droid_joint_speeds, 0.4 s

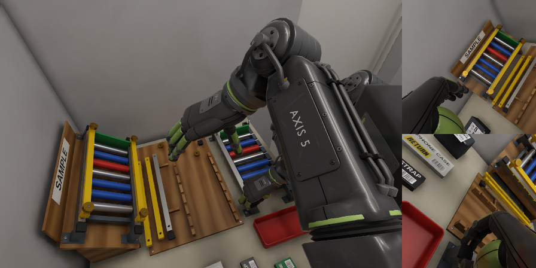R joints 31 24 -70 133 4 -99 50, 327 -25 54, 7 -11 -99, 91 42 1, 18, tips 14 30 124, 24 63 125, 5 63 124, -10 43 56, -22 42 51. L joints 124 32 -82 101 89 -97 69, 455 91 460, 0 0 -100, -100 0 0, 96, tips 15 12 123, 21 -106 124, 4 -106 125, -13 -107 122, -28 -104 102. Torso joints 463. Base. Camera 408 379 782, 14 -70 -70, -99 -13 -6

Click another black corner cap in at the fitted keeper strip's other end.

[-0.03, 0.03, -0.02, -0.05, -0.03, 0.09, 0.01, 0.97, 0.000, 0.000, 0.000, 0.000, 0.000, 0.000, 0.000, -0.001, 0.002, 0.000, 0.000, 0.000, 0.000, 0.000, 0.000, -0.01, 0.00, 0.00, -0.01, -0.01, 0.01, -0.01, 0.00, 0.000, 0.000, 0.000, 0.000, 0.000, 0.000, 0.000, 0.000, 0.000, 0.000, 0.000, 0.000, 0.000, 0.000, 0.000, 0.000, 0.000, 0.000, 0.000]
